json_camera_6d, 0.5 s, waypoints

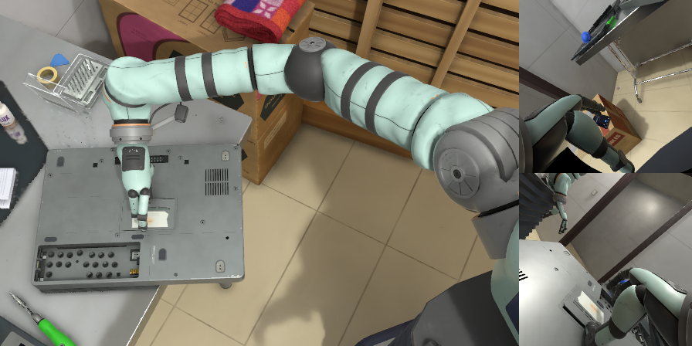R -182 63 969, 2 77 64, 4 63 -77, 41, tips 13 3 98, 13 76 99, 5 37 62. L 167 381 900, 0 44 90, 94 -31 14, 81, tips 13 10 103, 18 -89 104, 3 -89 105. Camera 949, 0 -44 -90
{"right": {"position": [-0.182, 0.063, 0.969], "rotation": [0.999, -0.037, 0.019, 0.038, 0.634, -0.772], "gripper": 0.041, "thumb": [0.013, 0.003, 0.098], "index": [0.013, 0.076, 0.099], "middle": [0.005, 0.037, 0.062]}, "left": {"position": [0.167, 0.381, 0.900], "rotation": [-0.338, -0.845, 0.413, 0.941, -0.306, 0.144], "gripper": 0.081, "thumb": [0.013, 0.010, 0.103], "index": [0.018, -0.089, 0.104], "middle": [0.003, -0.089, 0.105]}}

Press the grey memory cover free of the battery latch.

{"right": {"position": [-0.182, 0.067, 0.974], "rotation": [0.999, -0.038, 0.019, 0.042, 0.812, -0.583], "gripper": 0.040, "thumb": [0.013, 0.003, 0.098], "index": [0.013, 0.076, 0.099], "middle": [0.005, 0.037, 0.062]}, "left": {"position": [0.167, 0.381, 0.900], "rotation": [-0.339, -0.845, 0.413, 0.941, -0.306, 0.144], "gripper": 0.081, "thumb": [0.013, 0.010, 0.103], "index": [0.018, -0.089, 0.104], "middle": [0.003, -0.089, 0.105]}}
